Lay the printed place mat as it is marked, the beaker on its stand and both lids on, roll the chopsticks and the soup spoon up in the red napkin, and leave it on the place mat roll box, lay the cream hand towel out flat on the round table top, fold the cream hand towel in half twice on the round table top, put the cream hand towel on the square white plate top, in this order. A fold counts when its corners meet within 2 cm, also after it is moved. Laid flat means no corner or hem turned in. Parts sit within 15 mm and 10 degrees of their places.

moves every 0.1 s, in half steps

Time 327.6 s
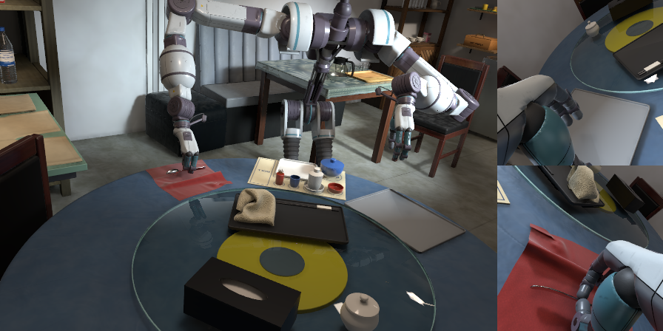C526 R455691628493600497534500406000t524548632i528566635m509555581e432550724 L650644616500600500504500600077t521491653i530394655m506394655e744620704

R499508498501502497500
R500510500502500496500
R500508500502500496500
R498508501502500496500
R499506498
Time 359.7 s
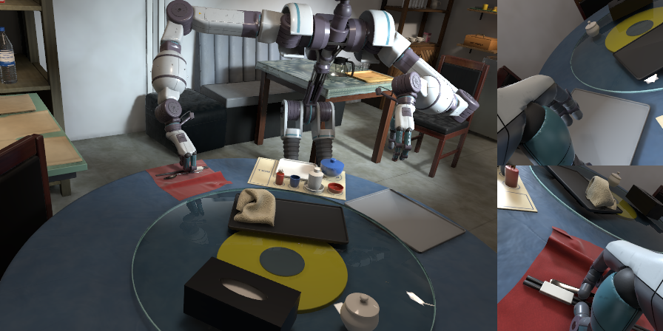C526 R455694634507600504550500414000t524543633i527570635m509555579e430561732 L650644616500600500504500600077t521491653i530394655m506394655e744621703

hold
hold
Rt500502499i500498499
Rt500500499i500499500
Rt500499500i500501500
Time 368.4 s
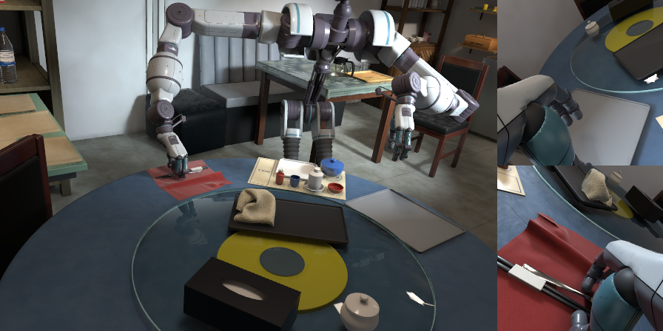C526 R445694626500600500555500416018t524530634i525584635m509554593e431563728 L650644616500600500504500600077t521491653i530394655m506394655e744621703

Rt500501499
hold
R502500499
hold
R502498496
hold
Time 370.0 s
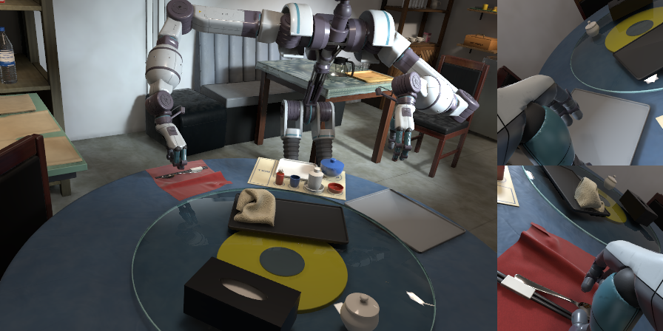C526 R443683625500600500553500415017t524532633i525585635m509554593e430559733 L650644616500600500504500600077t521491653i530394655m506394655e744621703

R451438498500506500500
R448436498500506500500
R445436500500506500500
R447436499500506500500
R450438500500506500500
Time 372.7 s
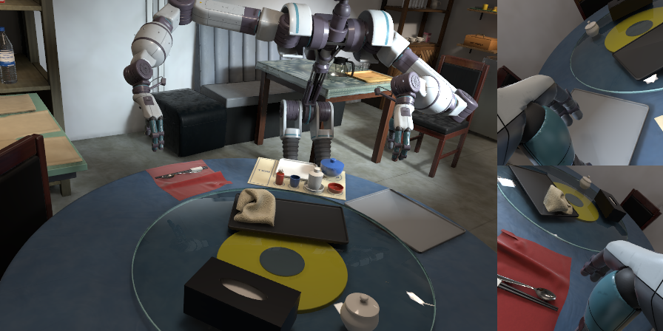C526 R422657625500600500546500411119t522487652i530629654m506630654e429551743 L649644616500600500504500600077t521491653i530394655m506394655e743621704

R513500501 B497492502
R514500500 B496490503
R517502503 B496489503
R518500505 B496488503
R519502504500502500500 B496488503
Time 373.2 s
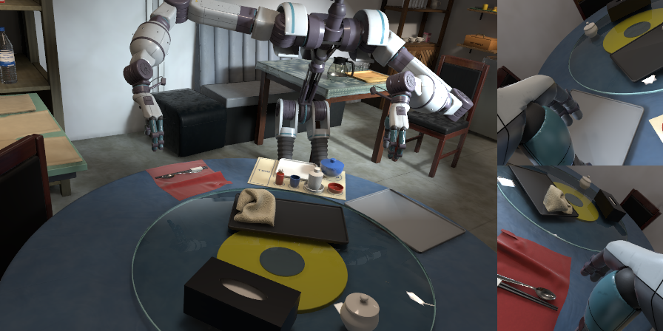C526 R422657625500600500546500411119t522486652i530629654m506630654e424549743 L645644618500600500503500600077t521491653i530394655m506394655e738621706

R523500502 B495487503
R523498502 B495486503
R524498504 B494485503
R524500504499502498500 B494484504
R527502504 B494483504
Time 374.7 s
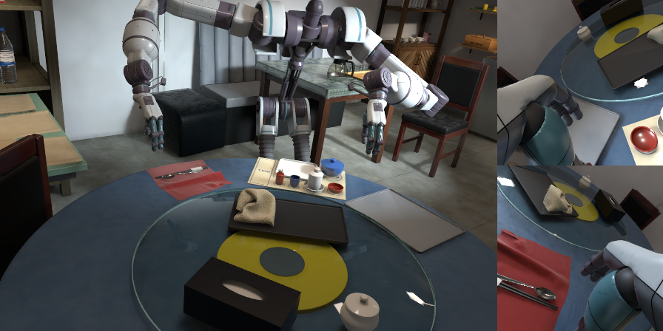C526 R422657625500600500546500411119t522486652i530629654m506630654e401543742 L626644624500600500499500600077t521491653i530394655m506394655e715621716

R523500502 B495487503
R521502503 B495488503
R518498502 B496489503
R516498502 B497490502
R514500503500502500500 B497491502
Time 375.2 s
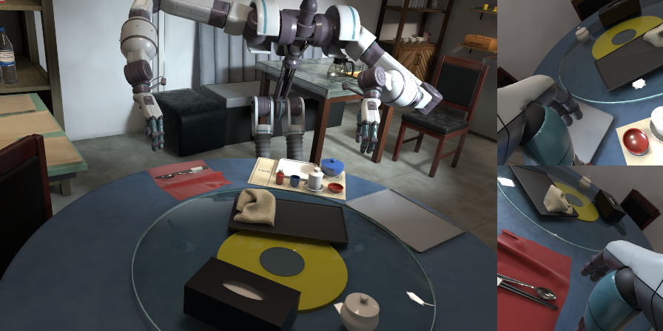C526 R422657625500600500546500411119t522486652i530629654m506630654e395541741 L621644626500600500498500600077t521491653i530394655m506394655e709620719

R513500501 B497492502
R510500501 B498494501
R507500500 B498496501
R506500501 B499497501
hold
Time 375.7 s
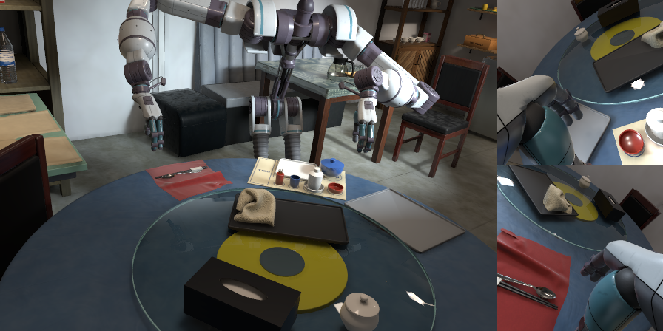C526 R422657625500600500546500411119t522486652i530629654m506630654e392540740 L618644626500600500497500600077t521491653i530394655m506394655e707620720

hold
hold
hold
hold
hold
R503500501 B500499500
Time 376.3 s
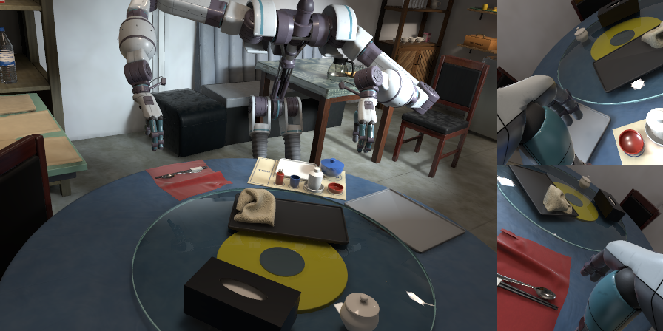C526 R422657625500600500546500411119t522486652i530629654m506630654e392540740 L618644626500600500497500600077t521491653i530394655m506394655e707620720

R506500501 B499497501
R508500502 B498494501
R511500502 B497492502
R514500503500502500500 B496490502
R518502502 B496488503
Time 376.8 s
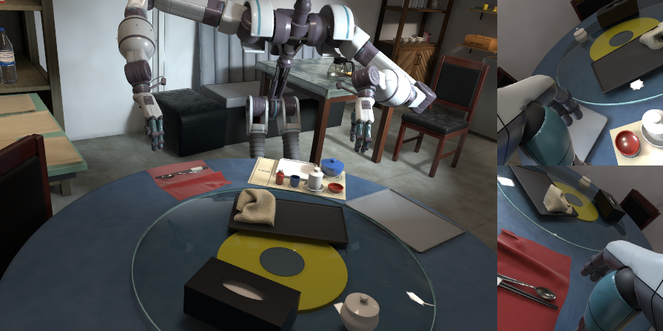C526 R422657626499600500546500411119t522486652i530629654m506630654e390539739 L615644627500600500497500600077t521491653i530394655m506394655e704620721

R521500503 B496487503
R523500502 B495486504
R524500501500502500500 B494485504
R525500502 B494484504
R522500505 B495484503
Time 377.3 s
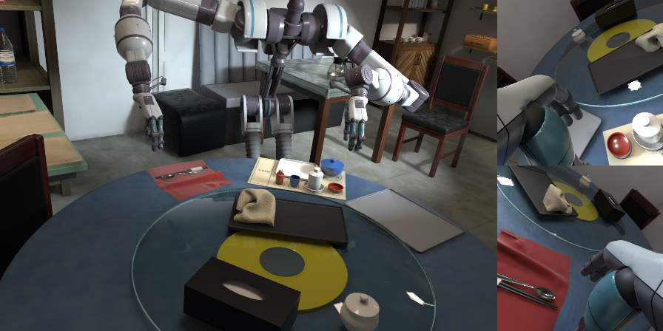C526 R422657625499600500546500411119t522486652i530629654m506630654e383536735 L609644629500600500495500600077t521491653i530394655m506394655e697620724

R524500504 B495485503
R523500502500502500500 B495485503
R523500502 B495486504
R521500503 B496488503
R518500502 B496490503
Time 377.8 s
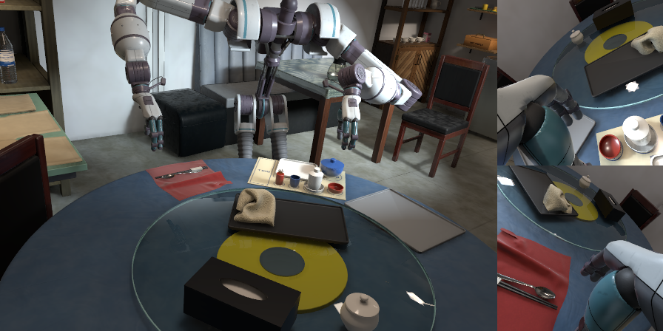C526 R421657625499600500546500411119t522486652i530629654m506630654e377534732 L604644630500600500494500600077t521491653i530394655m506394655e689620726

R514500503 B497492502
R511500502 B498493502
hold
B499498500
R502500499
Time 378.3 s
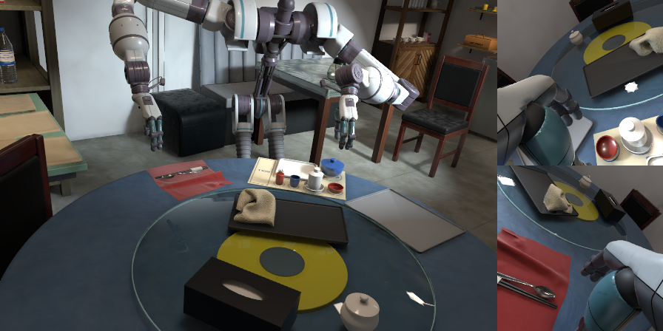C526 R421657625499600500546500411119t522486652i530629654m506630654e374534731 L601644630500600500494500600077t521491653i530394655m506394655e687620727

R503498501500502500500
hold
hold
hold
R507500500t500503501i500494501m500496500
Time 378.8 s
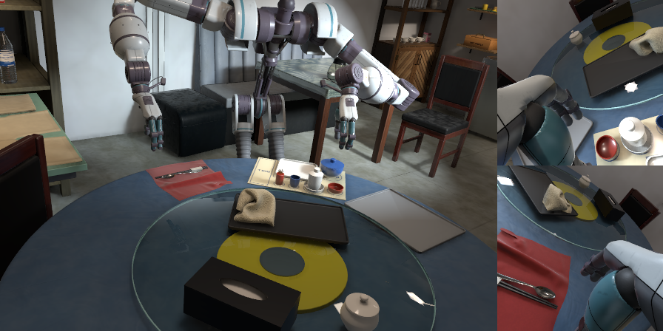C526 R421657625499600500546500411119t522487652i530629654m506630654e374533731 L601644630500600500494500600077t521491653i530394655m506394655e687620727

R516498499t500506501i500490501m500493500
R532498498500502500500t500509501i500488500m500490500
R544498498t500510500i500490500m500490500
R562498496500504500500t500510500i500490500m500489500
R573498495t499510500i500490500m500489500
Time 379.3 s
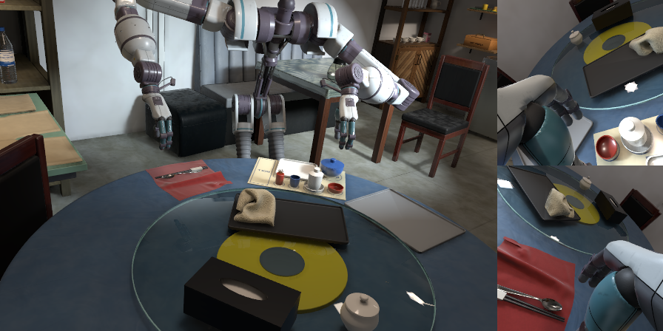C526 R432657625499600500544500410091t522501653i530611655m506614654e374536728 L601644630500600500494500600077t521491653i530394655m506394655e686620727

R583498496500504500500t500511500i500490500m500489500
R585496495500504500500t500511500i500490500m500489500
R587494494500504500500t500511500i500495500m500489500
R588494495500504500500t500510500i500495500m500495500
R590496496499504498500t500503500i500496500m500495500
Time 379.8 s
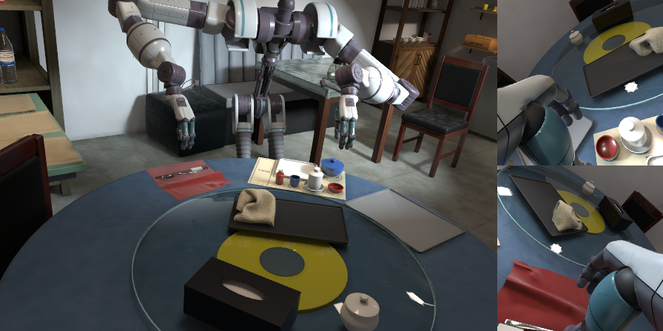C526 R452656624499600501541501409063t521516653i530600655m506600654e373548722 L601644630500600500494500600077t521491653i530394655m506394655e686620727

R588496495499506498500t500503500m500496500
R588496495t500499500i500499500m500499500
R588496495500504500500t500504500i500497500m500499500
R588498495500504500500t500502500i500499500
R588496495500504500500t500502500i500498500m500499500
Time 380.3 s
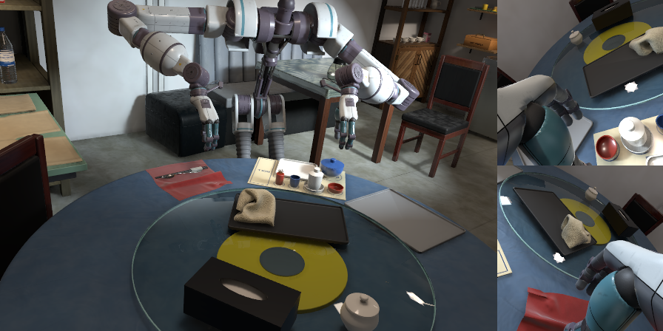C526 R476655623500600500537500407056t522519653i530595655m506597654e375563710 L601644630500600500494500600077t521491653i530394655m506394655e686620727

R588496495498504501500i500501500
R589496494498504501500
R590496496500504500500e536572431
R588496495500504500500e542568429
R588496495500504500500e547566429
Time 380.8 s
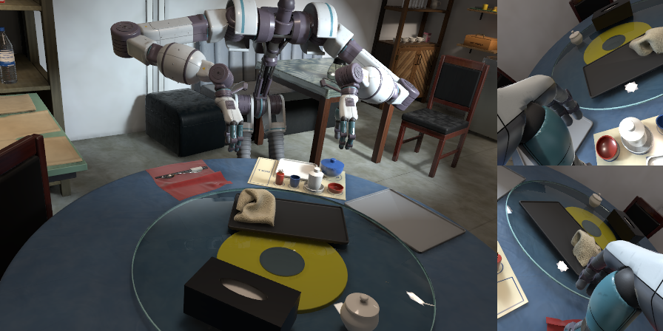C526 R499654621500600500533500406056t522520653i530596655m506596654e383581693 L601644630500600500494500600077t521491653i530394655m506394655e686620727

R588498495500504500500
R588496495500504500500
R588496495500504500500
R589498497500504500500
R588496495498506501500
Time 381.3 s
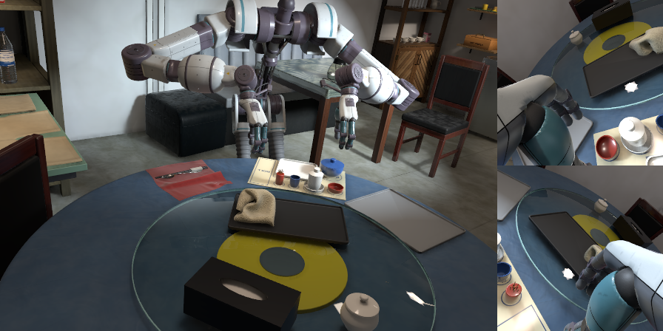C526 R521653620500600501529501404056t522520653i530596655m506596654e399599676 L601644630500600500494500600077t521491653i530394655m506394655e686620727

R585496495e576550436
R580496495500504500500e573540443
R567498497e563532454
R554498498500502500500e552528466
R538500499500502500500e537518476
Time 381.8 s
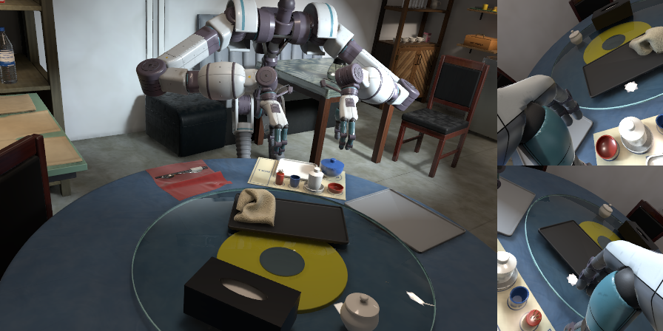C526 R538652619500600501527501404056t522520653i530596655m506596654e416609663 L602644630500600500494500600077t521491653i530394655m506394655e686620727

R525496498
hold
hold
R500500500
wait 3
B499498500
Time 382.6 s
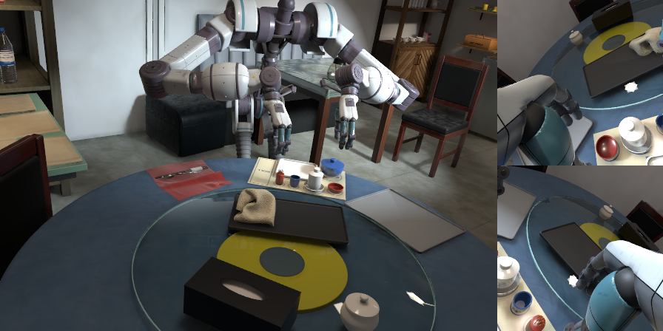C526 R541652619500600501526501403056t522520653i530596655m506596654e419610660 L601644630500600500494500600077t521491653i530394655m506394655e687620727

B498495501
B497493502
B497490503
B496488503
B495485503
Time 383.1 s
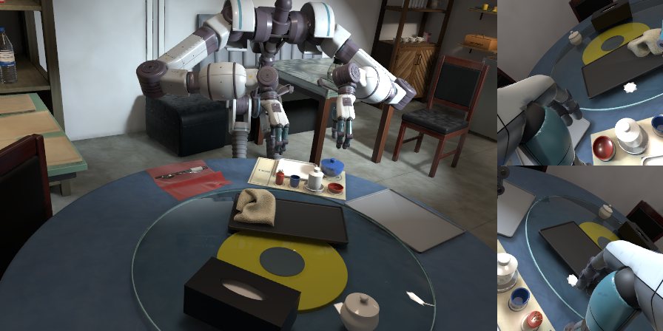C526 R538652620500600501527501404056t522520653i530596655m506596654e416610660 L598644631500600500493500600077t521491653i530394655m506394655e683620728

B494483504
B493481505
B492479506
B491476506
B490474506
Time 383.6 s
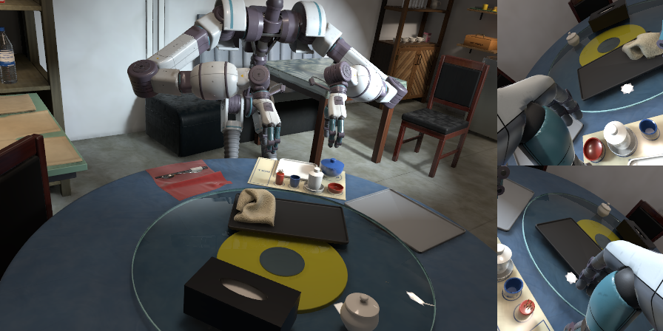C526 R530652620500600501528501404056t522520653i530596655m506596654e407610659 L590644633500600500491500600077t521491653i530394655m506394655e673620732

B490472506
B489470507
B489468508
B488467508
B488466508
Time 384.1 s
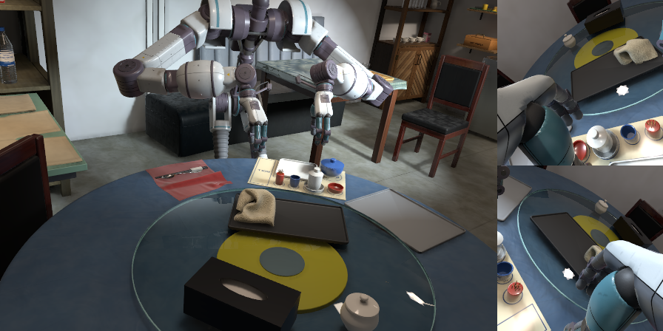C526 R517652622500600501531501405056t522520653i530596655m506596654e394610657 L577644636500600500489500599077t521491653i530394655m506394655e658620737

B487464509
B486462510
B486461510
B486460509
B486459509
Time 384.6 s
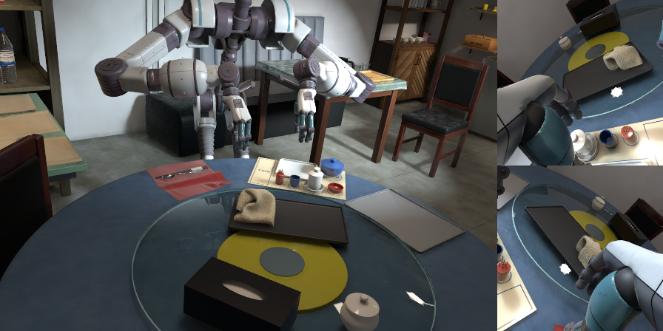C526 R504652623500600501534501406056t522520653i530596655m506596654e378610654 L563644639500600500486500599077t521491653i530394655m506394655e638620742

B485458510
B485458511
B484457511
B484457510
B484456510
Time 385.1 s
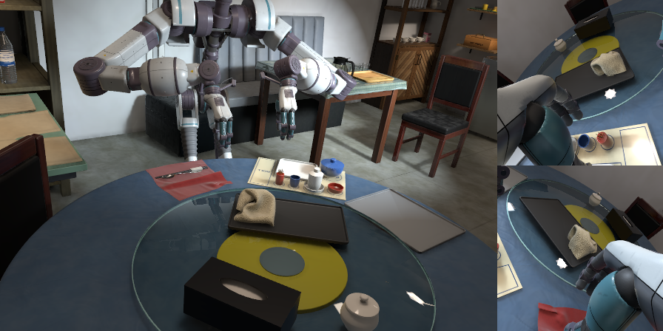C526 R485652623500600501537501407056t522520653i530596655m506596654e359610650 L544644642500600500482500598077t521491653i530394655m506394655e617620748

B485456511
B485456511
B485457511
B485458510
B485458510
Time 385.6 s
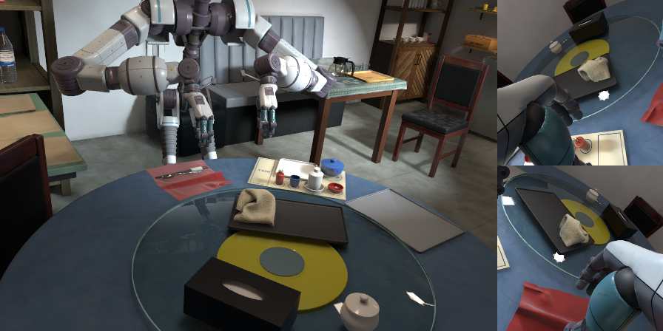C526 R467652623500600501541501409056t522520653i530596655m506596654e341610645 L525644643500600500478500598077t521491653i530394655m506394655e594620752

B485458510
B485459510
B485460510
B486461509
B487463509
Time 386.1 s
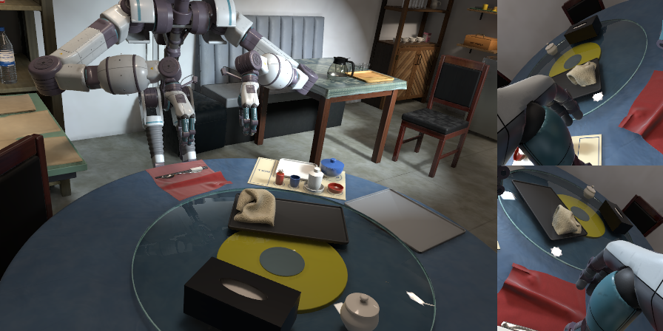C526 R450652622500600501544501410056t522520653i530596655m506596654e323610640 L508644645500600500475500597077t521491653i530394655m506394655e573620756

B487464509
B488465509
B488467508
B489469507
B489471507
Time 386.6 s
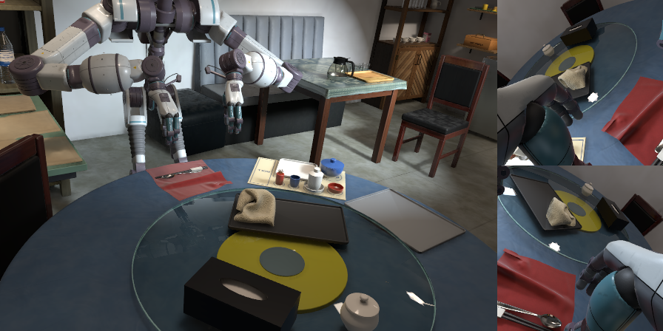C526 R436652621500600501547501411056t522520653i530596655m506596654e309610635 L493644645500600500472500596077t521491653i530394655m506394655e555620758

B490472507
B491474506
B492477506
B492479505
B493481505
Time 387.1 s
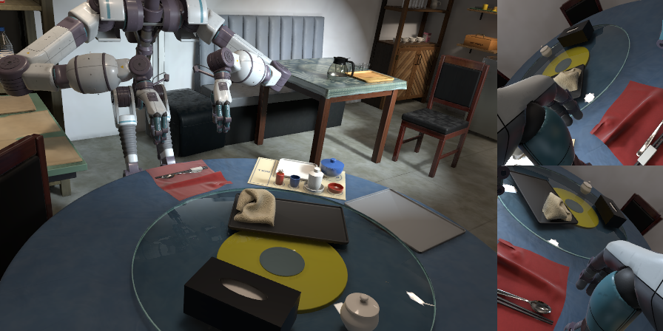C526 R426652620500600501548501413056t522520653i530596655m506596654e299610631 L483644645500600500470500595077t521491653i530394655m506394655e542620760

B494483504
B495486503
B495488503
B496491502
B498493502
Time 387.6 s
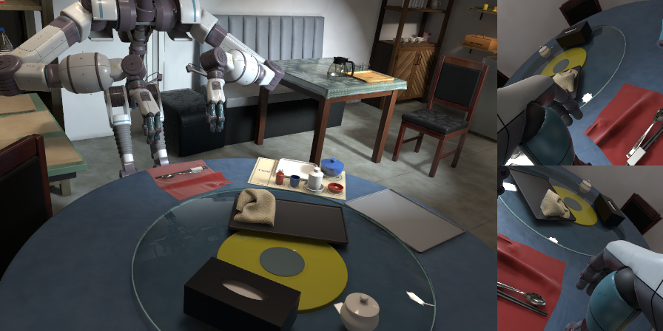C526 R421652619500600501550501413056t522520653i530596655m506596654e293610629 L477644646500600500469500595077t521491653i530394655m506394655e535620761

B499496501
hold
hold
hold
hold
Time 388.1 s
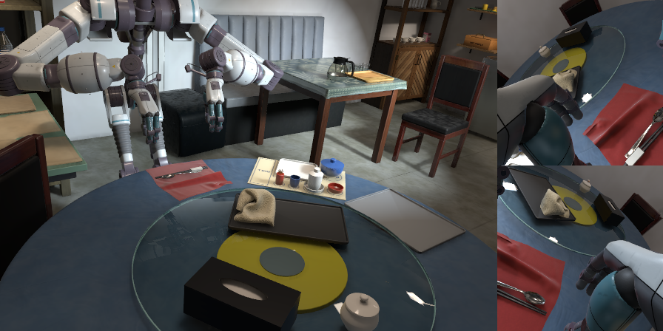C526 R420652619500600501550501413056t522520653i530596655m506596654e292610628 L476644646500600500469500595077t521491653i530394655m506394655e534620761

hold
hold
R501504502t500503500i500496500m500497500 L498504501t500496500i500503500m500504500
R502508503t500507500i500495500m500493500 L498510504500498500500t500492500i500507500m500507500
R503516505500498500500t500505500i500495500m500495500 L493520507t500490500i500510500m500510500
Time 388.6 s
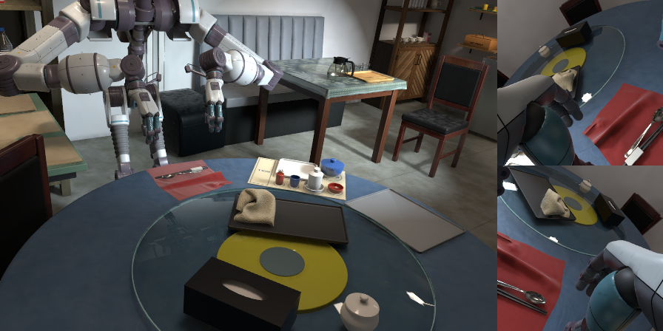C526 R420653620500600501550501413050t522522653i529593655m506593654e292611629 L476645646500600500468500595070t522487653i530397655m506397655e534621761

R503522508499496498500t500504500i500495500m500495500 L489530509499496498500t500489500i500511500m500511500
R505530511499496498500t500504500i500495500m500495500 L487538513497494499500t500490500i500511500m500511500
R506536513497494499500m500496500 L485544514497494499500t500491500i500511500m500511500
R507540514497494499500t499500500i500499500m499500500 L487546516497494499500t500491500i500505500m500506500
R507542514499494498500t500504499i500497499m500499499 L487548516499492498500t500497500i500505500m500505500
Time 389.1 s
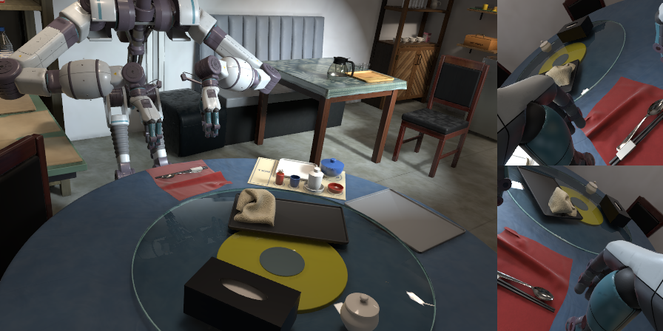C526 R422660622500600499553499415038t522528653i529587655m506587654e292615631 L473655649500600498464502593039t522472653i530413655m506414655e531626765

R505542516499494498500t500501500i500499500m500499500 L487546516499492498500t500497500
R504540514498494497500t500501500m501500500e497512509 L484546515499494498500i500502500e490520514
R507540514496494498500t500504499i500498500m500499500 L484548515497494499500t500494499i500504499m500503499e489518517
R507542514497494499500t500501500i501500500m500500501 L487546516497492499500t500498500i500501500m500500499
R507542514499494498500i500501500 L485548517500492500500
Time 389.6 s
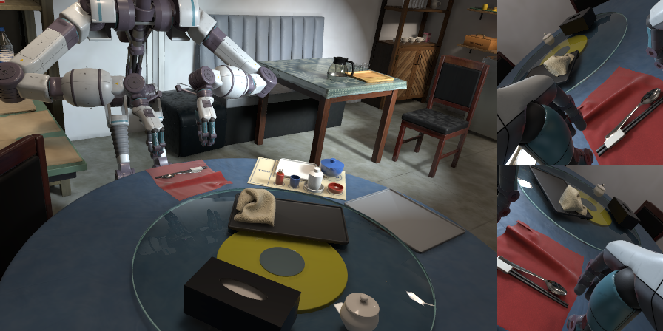C526 R423671626502600497558497418033t522531653i530585654m506586654e292619633 L469667653501600497458504591029t522467653i530418654m506417654e528632769

R506540513499496498500 L487546516500494500500m500499500
R506538513499496498500 L485546514499494498500
R505536511499496498500m500500499 L487546513497494499500
R503532508499496498500 L489542512497494499500
R502530506 L492538510e492512510
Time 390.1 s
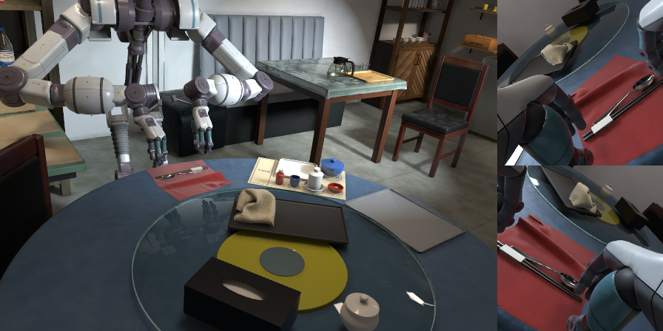C526 R425680629503600496561496421035t521530653i529586654m506586654e292623636 L466678656502600496453505588031t522468654i530417655m506416654e523638773

R501526502 L493534504
R500524500e499504503 L497532502
R500520500 L498524501
R500516500 L500520500
R500512500 L500516500
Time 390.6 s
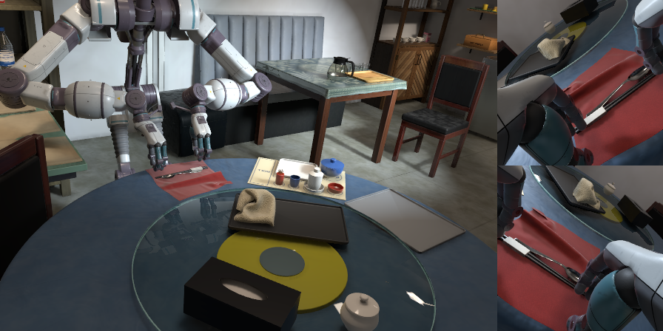C526 R425686629503600496561495421035t521530653i529586654m506586654e292625637 L465685657502600495453505588031t522468654i530417655m506416654e522640774

R500506500 L500510500
L500504500
hold
hold
R500502500 L500502500
R500506500 L500504500
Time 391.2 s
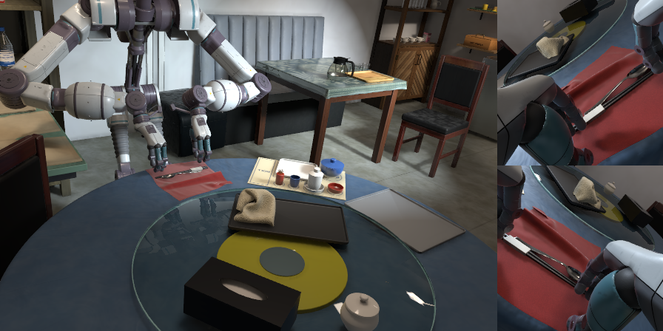C526 R425687629503600496561495421035t521530653i529586654m506586654e292625637 L465687657502600495453505588031t522468654i530417655m506416654e522640775

R500508500 L500506500
R500508500 L500508500
R500506500 L500508500
R500506500 L500506500
hold
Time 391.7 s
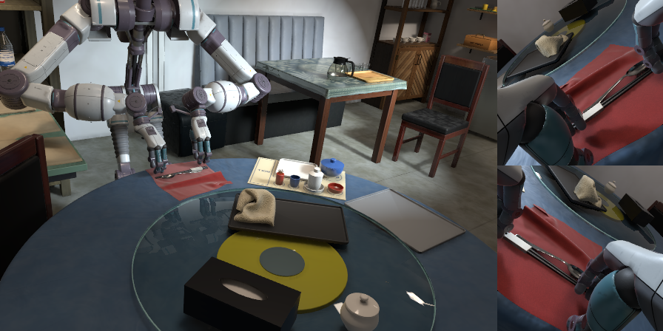C526 R425689629503600496561495421035t521530653i529586654m506586654e292626638 L465688657502600495453505588031t522468654i530417655m506416654e521641775

hold
hold
R500502500 L500502500
R500504500 L500504500
hold
hold
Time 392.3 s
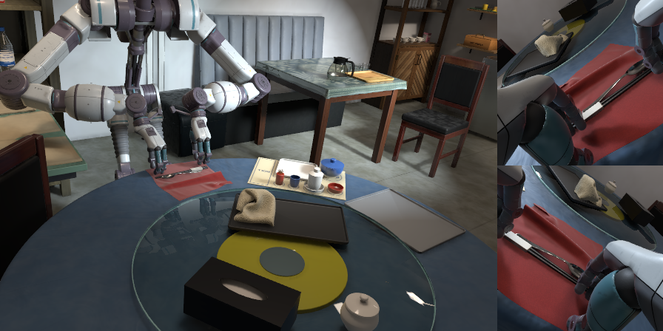C526 R425690629503600496561495421035t521530653i529586654m506586654e292626638 L465689657502600495453505588031t522468654i530417655m506416654e521641775

hold
R500502500 L500502500
R500504500 L500504500
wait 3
R500502500 L500502500
R500504500t500499500 L500504500
